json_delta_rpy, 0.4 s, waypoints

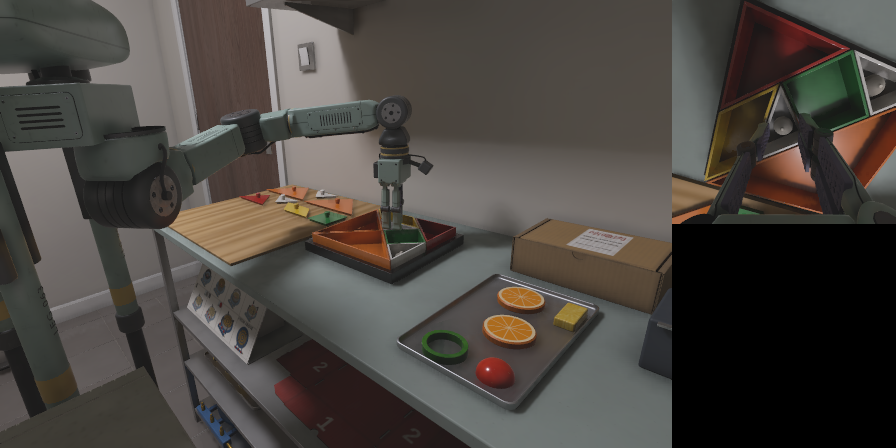R 725 182 66, 0 0 -100, -58 -82 0, 37. Base. Camera 471 -673 369, 12 94 -33, 99 -15 -6

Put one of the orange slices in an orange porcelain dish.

{"arm": {"position": {"x": 16.4, "y": -43.3, "z": 29.3}, "rotation": {"roll": 0.0, "pitch": 0.0, "yaw": -0.5}, "grip": 0.71}, "base": {"forward": -0.1, "left": 0.0, "turn_left": 0.0}}
